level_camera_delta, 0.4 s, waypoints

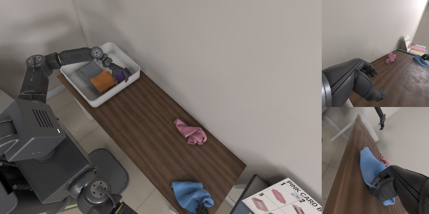R 336 1016 -106, 20 92 35, -26 -30 92, 2, tips 13 35 102, 18 49 104, 3 50 105, -11 47 102, -23 49 92. L -135 837 584, 22 67 -71, -96 3 -27, 44, tips 13 -11 105, 18 -67 105, 4 -68 105, -11 -69 102, -23 -70 92. Base. Camera 1828, 11 89 45, 99 -13 0

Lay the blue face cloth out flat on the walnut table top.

R498500504501499505498t501504499i500495499m500498500r500498500l500498500 L500500500500500500499t500500500i500500500m500499499r500500500 B500500500
